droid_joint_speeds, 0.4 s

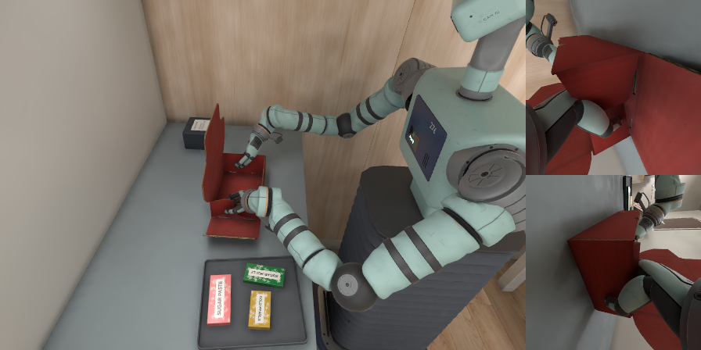R joints 25 28 -9 93 80 -68 -67, 558 -199 38, 66 2 -75, 7 99 9, 10, tips 9 30 101, 18 52 104, 3 53 103. L joints 48 26 -53 85 43 -45 -32, 573 6 21, 76 6 -65, -1 100 8, 0, tips 14 -35 101, 17 -46 103, 3 -46 102. Torso joints 291. Base. Camera 440 638 720, 3 -75 -66, -100 -6 2

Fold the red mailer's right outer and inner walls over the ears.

[-0.01, -0.01, 0.00, -0.03, 0.00, 0.03, -0.06, 1.00, 0.000, 0.000, 0.000, 0.000, 0.000, 0.000, 0.000, 0.000, 0.000, 0.00, 0.00, 0.00, 0.00, 0.00, 0.00, 0.00, 1.00, 0.000, 0.000, 0.000, 0.000, 0.000, 0.000, 0.000, 0.000, 0.000, 0.000, 0.000, 0.000, 0.000]
